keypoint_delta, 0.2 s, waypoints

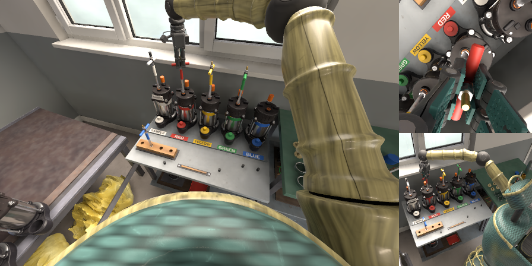R -102 350 775, -2 100 -1, -21 0 98, 12. Base. Camera 822, 0 77 64, 100 0 0

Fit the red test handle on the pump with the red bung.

R498501500491500505518500495 B500500500
